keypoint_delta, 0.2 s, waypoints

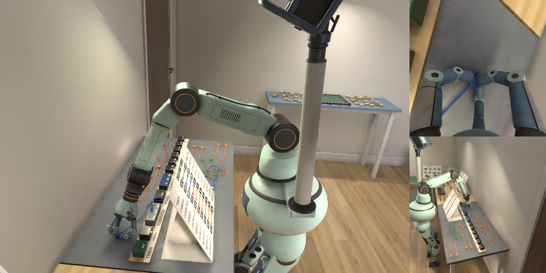R -304 839 907, -30 87 -38, -94 -22 24, 11, tips 0 -16 131, 7 4 128, -12 11 131. Base. Camera 843, 2 41 91, 100 -4 0

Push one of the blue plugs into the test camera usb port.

R499501500490498502511503497t500504497i500500500m505493496
